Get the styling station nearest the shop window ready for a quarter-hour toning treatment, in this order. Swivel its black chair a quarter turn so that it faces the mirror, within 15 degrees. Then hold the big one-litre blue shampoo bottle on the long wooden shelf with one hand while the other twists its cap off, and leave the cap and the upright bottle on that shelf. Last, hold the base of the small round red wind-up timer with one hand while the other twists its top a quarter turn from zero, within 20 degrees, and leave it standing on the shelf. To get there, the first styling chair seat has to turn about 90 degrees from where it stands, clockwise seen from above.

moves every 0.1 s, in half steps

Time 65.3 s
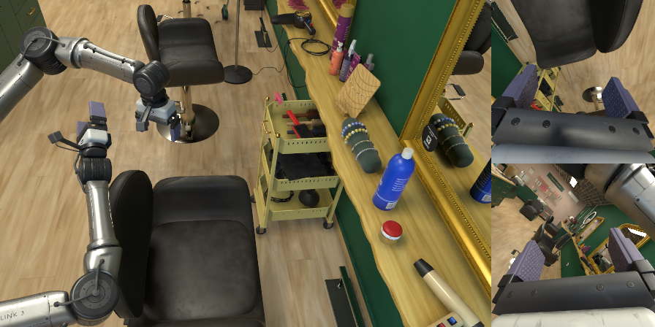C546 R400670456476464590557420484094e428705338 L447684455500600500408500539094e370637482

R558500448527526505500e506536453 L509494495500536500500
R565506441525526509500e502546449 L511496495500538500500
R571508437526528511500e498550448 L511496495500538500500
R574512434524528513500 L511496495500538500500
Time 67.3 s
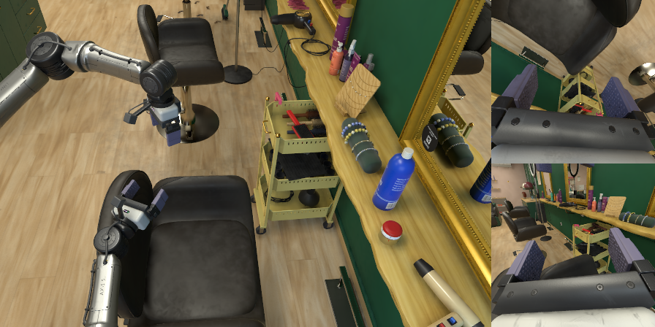C546 R444709422540483590590486458094e427727299 L452682453500600500444500583094e375639479

R508558501484488532500
R508550499485490528500
R506540499487492524500
R504522500492494513500
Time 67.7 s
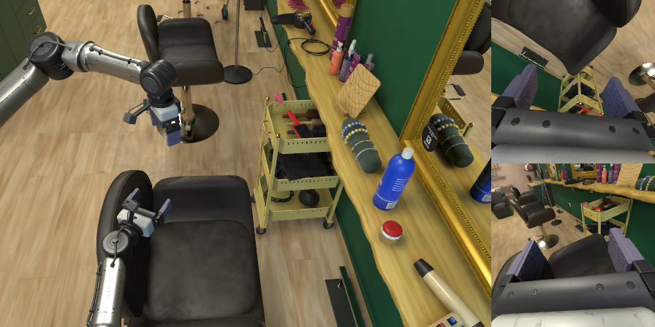C546 R445719422535499594594500465094e430721297 L452682453500600500444500583094e375639479

R502508500497498504500
hold
R498500500
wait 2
L498500500
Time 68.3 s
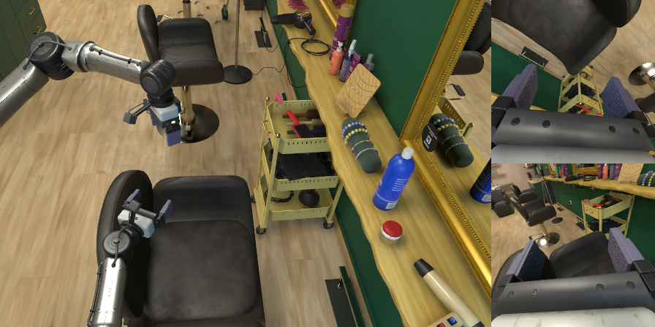C546 R445719422535500594594500465094e430720297 L452682453500600500444500583094e375639479

L496500499
hold
hold
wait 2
B504500500
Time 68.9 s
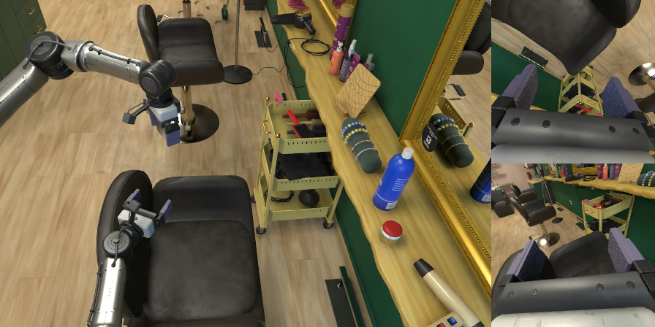C546 R445719422535500594594500465094e430720297 L452682453500600500444500583094e375639479

B511499499
B518498498
B525497497
L502500500 B532496497
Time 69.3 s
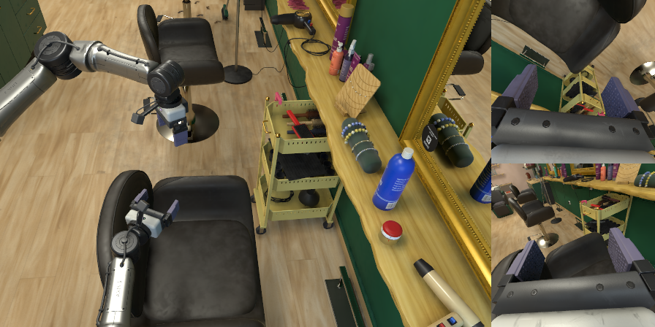C546 R452719422535500594594500465094e436720297 L459682453500600500445500583094e382639480

B538495497
B544495496
B549494495
B554494495
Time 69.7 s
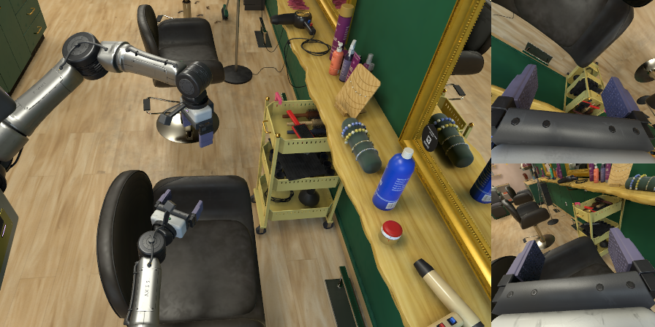C546 R470719423536500593593500464094e454720298 L478682454500600500445500584094e401639481

B559494495
B563493494
B566493494
B569493494
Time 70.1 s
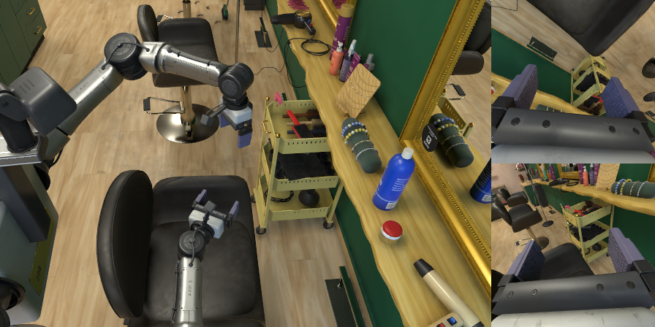C546 R498719423538500593593500462094e479720299 L506682454500600500447500585094e429639483

B572493494
B574494493
B574494493
B575494493
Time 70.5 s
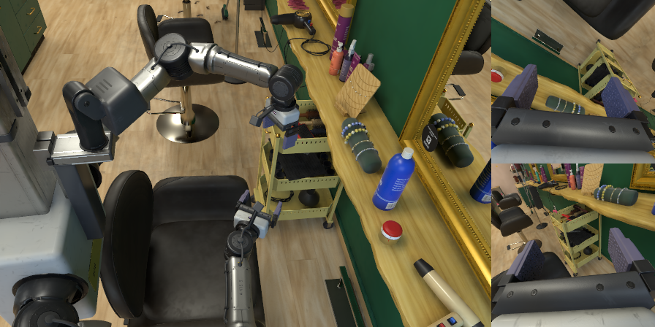C546 R530719425540500592592500460094e508720300 L538682455500600500449500586094e463639486

B575494493
B573495493
B571496493
B570496494
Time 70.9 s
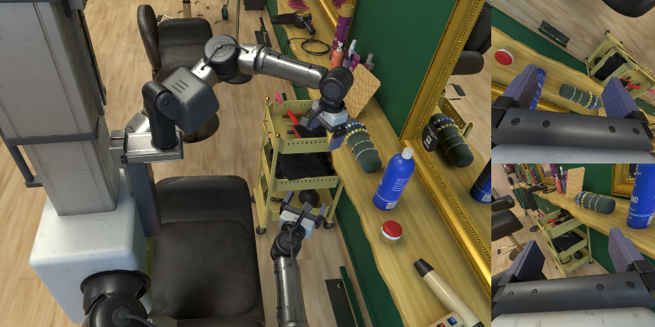C546 R562719425541500591591500459094e538720302 L571682456500600500450500587094e496639488

B567496494
B563497494
B559498494
B554498495
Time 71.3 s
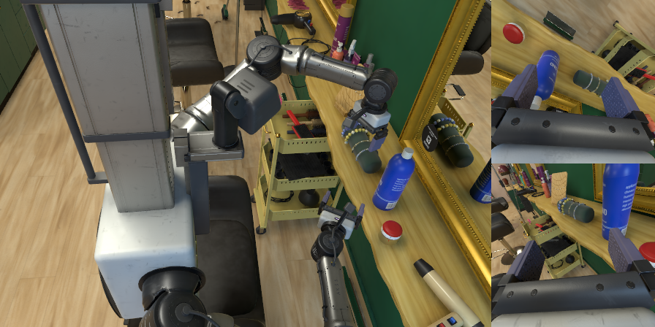C546 R590719426543500590590500457094e564720303 L600682456500600500452500588094e525639490

B549498496
B543498496
B537499497
B531499497
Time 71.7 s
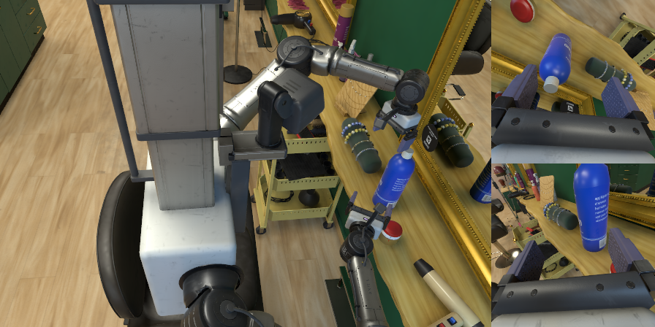C546 R610719427544500590590500456094e582720304 L620682457500600500453500588094e545639491

B525499498
B518500498
B511500499
hold
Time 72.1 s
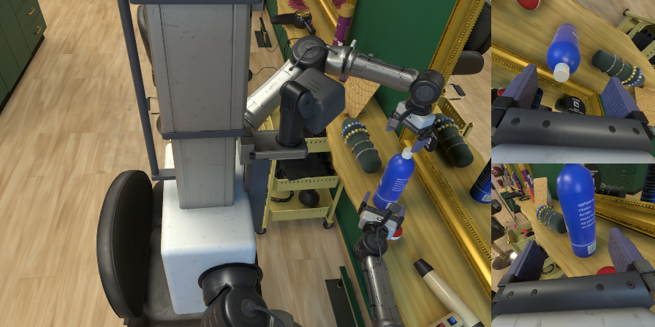C546 R618719427545500590590500455094e590720304 L628682457500600500453500588094e554639492

hold
hold
hold
hold
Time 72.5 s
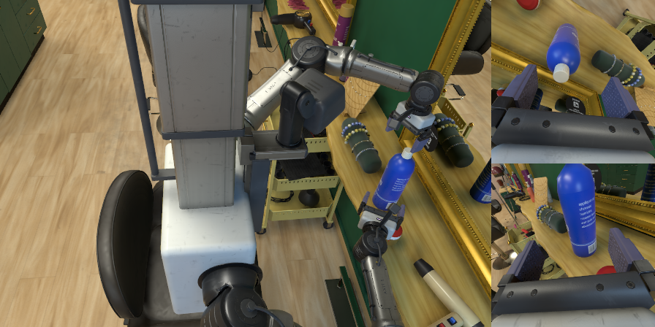C546 R618719427545500590590500455094e590720304 L628682457500600500453500588094e554639492

hold
hold
hold
R500500502 L498500502 B500500499
R497500506500498500500 L497500506500498500500 B500500497
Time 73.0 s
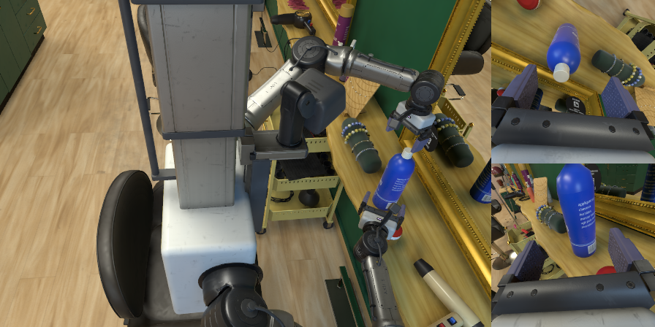C546 R618719427545500589589500455094e590720304 L628682457500600500453500588094e554639492

R493500511 L492500513 B500500494
R492500517500496500500 L488500520500496500500 B500500491
R491500523500494500500 L485500524500494500500 B500500487
R489500528500494500500 L481500529500494500500 B501500485
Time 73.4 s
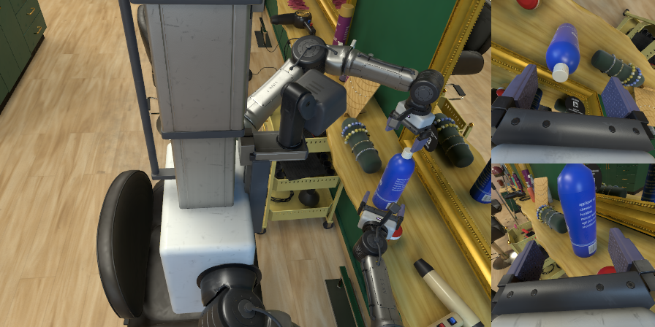C546 R618719427544500590590500456094e588720304 L628682457500600500453500588094e554639493

R488500530500494500500 L480500533500494500500 B501500483
R484500534500492500500 L476500537500492500500 B501500481
R482500536500492500500 L475500539500492500500 B500500479
R481500539500490500500 L473500542500492500500 B500500477
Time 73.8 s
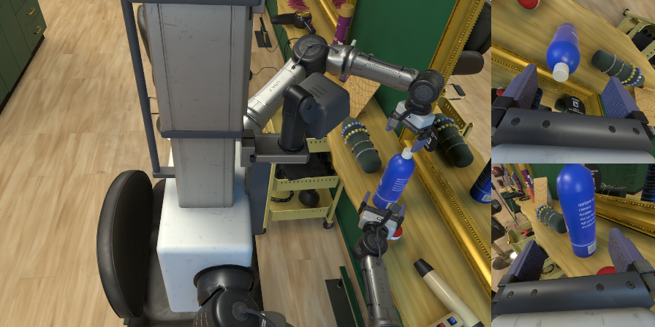C546 R618719427545500590590500455094e586720305 L628682457500600500453500588094e555640495

R481500541500490500500 L471500544500490500500 B500500476
R483500540500492500500 L471500544500490500500 B501500476
R483500540500492500500 L473500544500492500500 B501500477
R483500540500490500500 L473500544500492500500 B501500478
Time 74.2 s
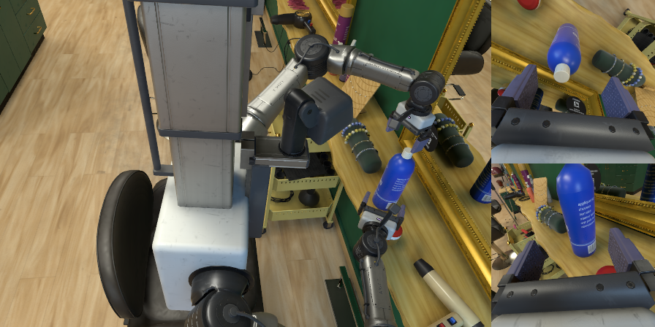C546 R618719427545500589589500455094e582719305 L628682457500600500454501589094e557641498

R483500538500490500500 L475500541500490502500 B500500479
R484500534500492500500 L476500537500492502500 B500500480
R486500532500494500500 L478500533500494500500 B500500481
R489500528500494500500 L482500531500494500500 B500500483
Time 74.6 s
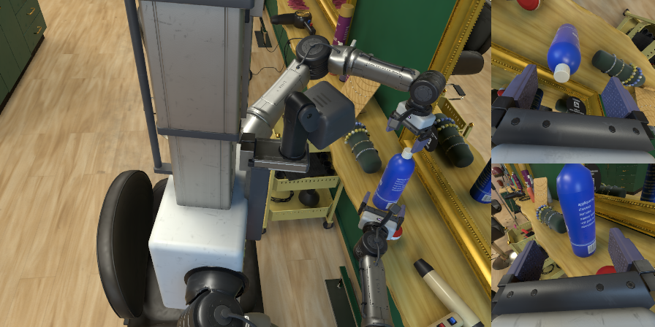C546 R618719427545500589589500455094e579719305 L628682457500600500454500589094e559642500

R491500523500494500500 L485500526500494500500 B500500486
R492500519 L488500520500496500500 B500500489
R494500513500498500500 L492500513500498500500 B500500493
R497500508500498500500 L495500509500498500500 B500500496
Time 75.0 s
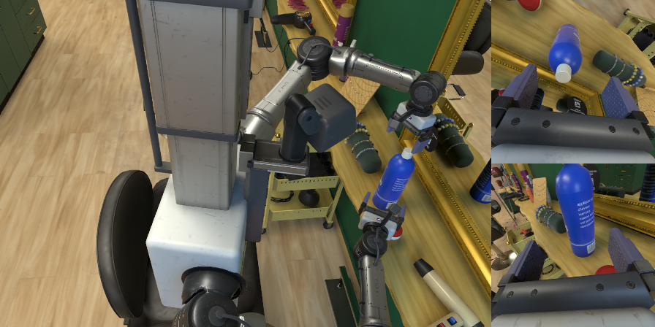C546 R618719426545500589589500455094e577719306 L628682456500600500454500589094e560643501

L499500504
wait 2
R500500500 L500500500
hold
R500498500e504500500 L500498500e500504498
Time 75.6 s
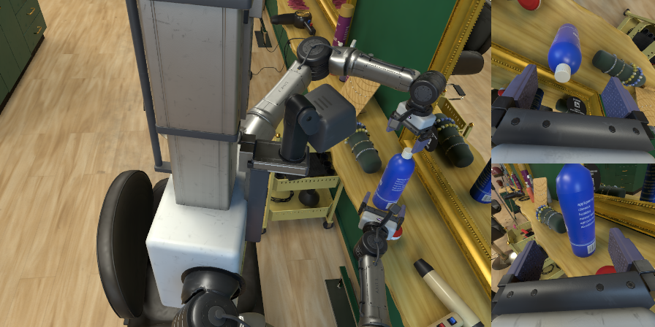C546 R618719427545500589589500455094e577719306 L628682456500600500454500589094e560644501

Re506500499 Le500508498
Re508500497 Le500512496
Re510500497 Le500514496
Re512500497 Le499518494
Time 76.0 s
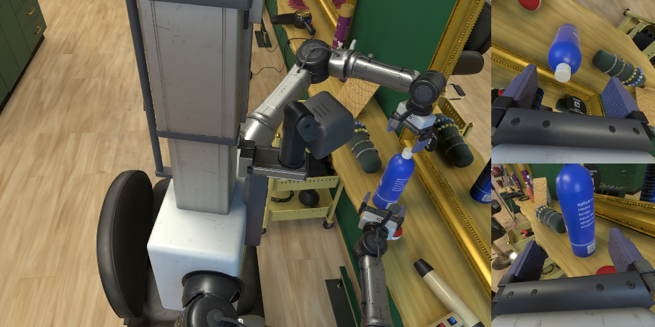C546 R618719426545500589589500455094e579719306 L628682456500600500454500589094e560646500

Re514500496 Le499520492
R500498500e514502498 Le499524492
Re514502498 L500498500e499526490
Re512500499 Le501526490
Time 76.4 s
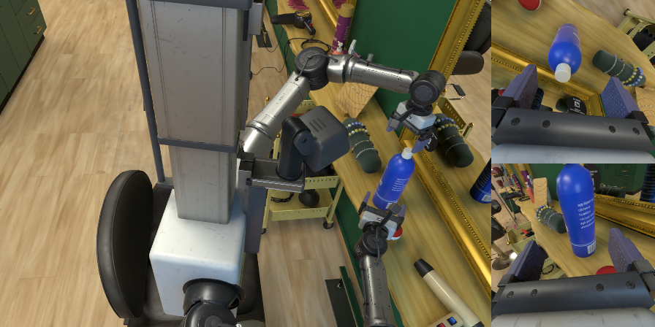C546 R618719427545500589589500455094e581719305 L628682456500600499454501589094e559651498

Re512500499 Le501524490
Re510500499 Le499522490
Re510502499 Le500522488
Re508502499 Le500524488
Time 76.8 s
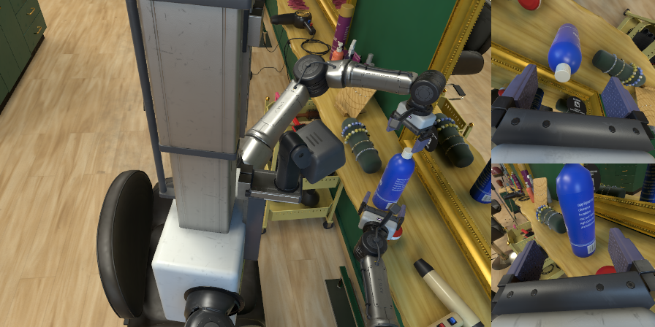C546 R618719427545500589589500455094e583719305 L628682456500600500454500589094e559656496

R500500500e508502499 Le500524488
Re506502499 L500500500e500524488
Re506502499 Le500522488
R500500500e504502500 Le501518490
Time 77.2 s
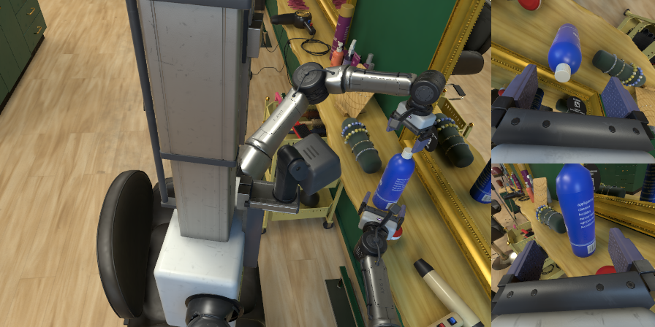C546 R618719426545500589589500455094e585720304 L628682456500600499454501589094e560661494

Re502502500 L500502500e501514492
Le501510494
hold
hold
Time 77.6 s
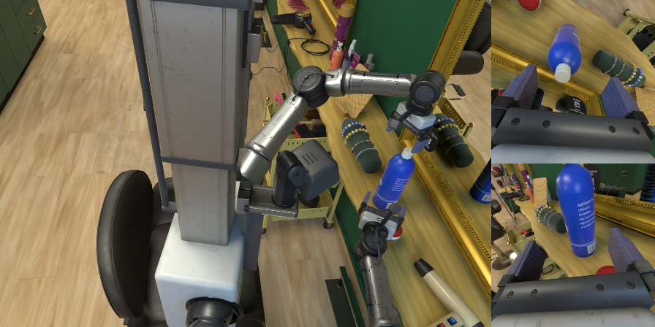C546 R618719426545500589589500455094e585720304 L628682456500600500454500589094e560663492

R500502500
hold
hold
hold
R510502519500502500500 L518508500500500500466
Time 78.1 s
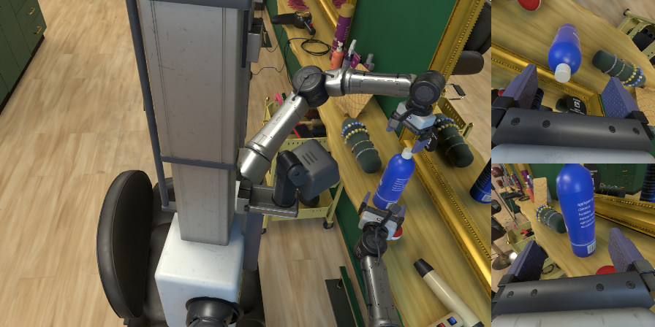C546 R618719426545500589589500455094e585720304 L628682456500600500454500589094e560663492

R523506537500506500500 L534512502
R533508556500510500500 L541514503
R536508562500512500500 L534512502
R531506553500510500500 L520508499
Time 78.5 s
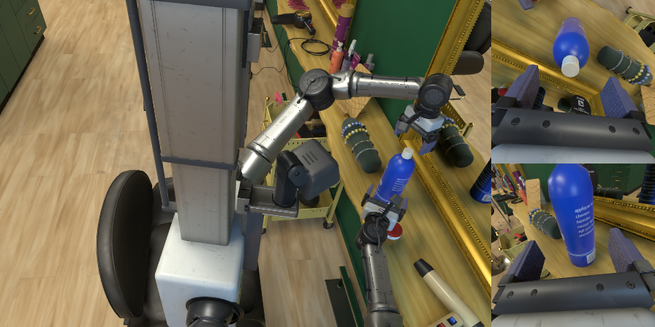C546 R624720437550500587587500450094e586721316 L635685457500600499454500589085e564663488

R523504537500508500500
R512502519
R503502506
L500500500
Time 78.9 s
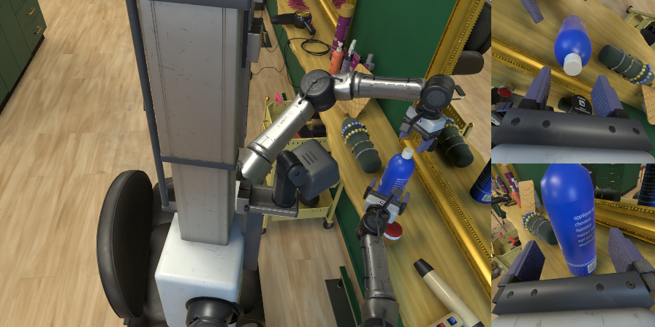C546 R627721442553500585585500447094e586722323 L636685457500600500454500589060e565663488

hold
R502500502
R510500515
R520500532
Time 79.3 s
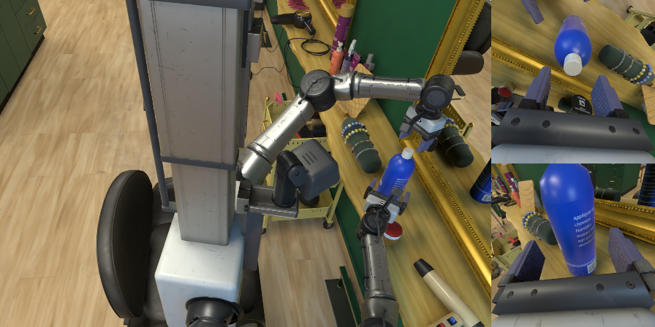C546 R628721443553500585585500447094e585722324 L636685457500600500454500589060e565663488

R528500543 L500500500
R530500549
R531500551
R531500551
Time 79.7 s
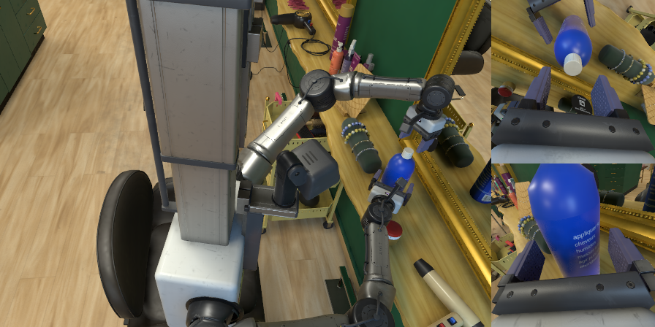C546 R634721453553500585585500447094e584721336 L636685457500600500454500589060e565663488

R525500541
R520500530
R512500515
hold
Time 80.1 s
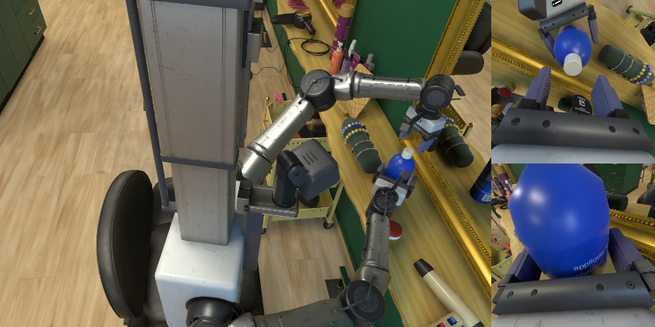C546 R638721460553500585585500447094e581721345 L636685457500600500454500589060e565663488

R500500500
R500500500500500500460
R500500500500500500460
R500500500500500500460
hold
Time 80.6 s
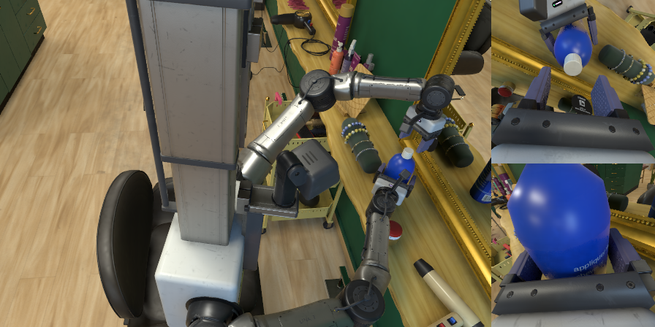C546 R638721460553500585585500447085e581721346 L636685457500600500454500589060e565663488

R500500500500500500460
R500500500500500500460
R500500500500500500490
R500500500500500500490
R500500500500500500490
R500500500500500500490
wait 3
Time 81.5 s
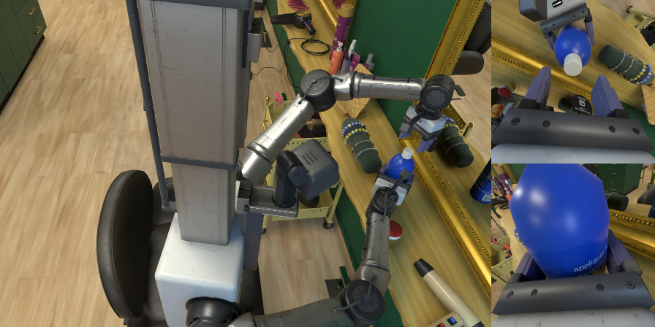C546 R638721460553500585585500447076e581721346 L636685457500600500454500589060e565663488

hold
L498514498500500500486
L498530496
L498542498
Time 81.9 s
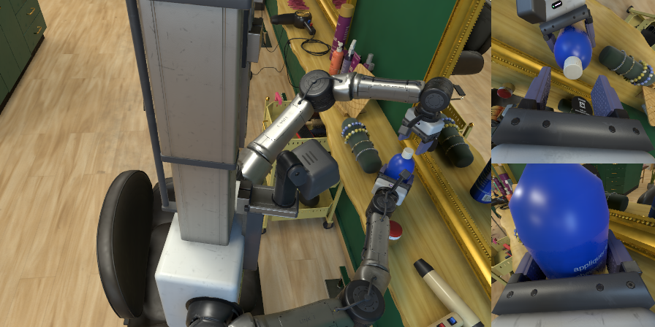C546 R638721460553500585585500447076e581721346 L636688456500600500454500589060e564665489

L498544500
L500540500
L500530498
L500516500
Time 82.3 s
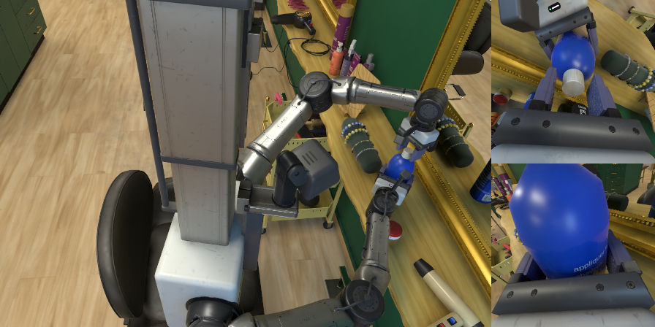C546 R638721460553500585585500447076e581721346 L636696456500600500454500589046e564668492

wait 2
L500500500500500500460
L500500500500500500460
L500500500500500500460
hold
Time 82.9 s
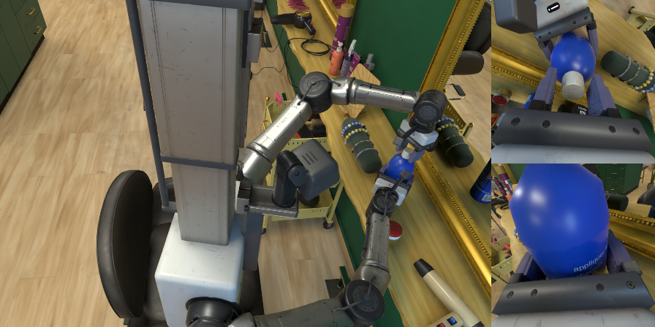C546 R638721460553500585585500447076e581721346 L636697456500600500454500589041e564668492

hold
L500500500500500500463
hold
hold
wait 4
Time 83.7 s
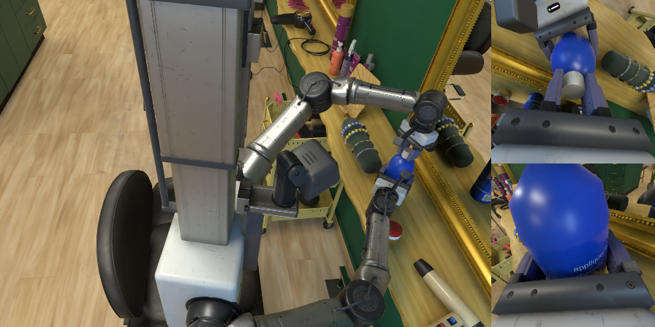C546 R638721460553500585585500447076e581721346 L636697456500600500454500589029e564668492

L500500500500484500500
L500500500500466500500
L500500500500444500500
L500500500500424500500
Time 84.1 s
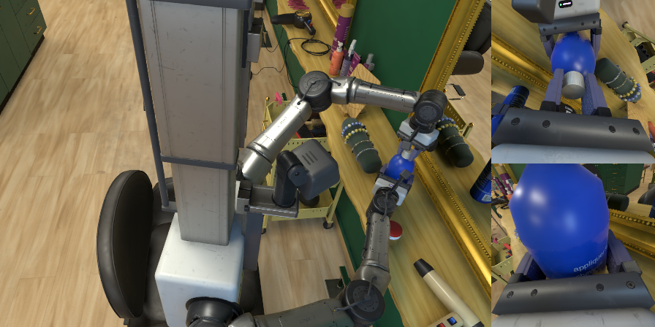C546 R638721460552500585585500448076e581721346 L636697456500600500430500572029e564667491

L500500500500406500500e496492497
L500500500500396500500
L500500500500392500500
L500500500500390500500
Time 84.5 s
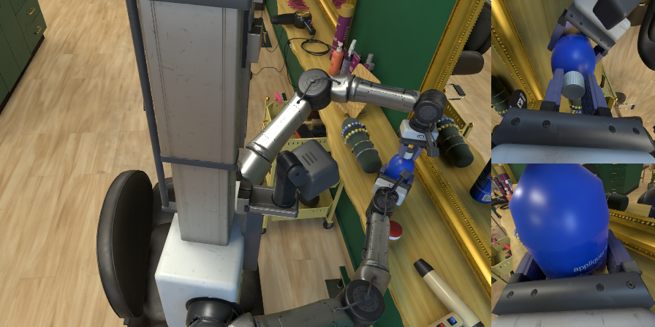C546 R638721460553500585585500447076e581721346 L636697456500600500400500504029e563664490

L500500500500390500500
L500500500500390500500
L500500500500390500500
L500500500500390500500
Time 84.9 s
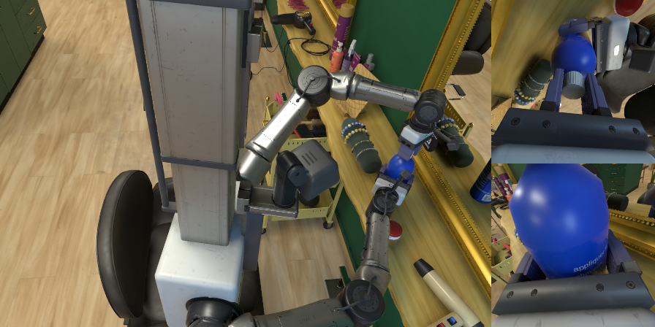C546 R638721460553500585585500447076e581721346 L636697456500600500427500431029e561660488

L500500500500392500500e495486491
L500500500500390500500
L500500500500390500500
L500500500500390500500e499492494
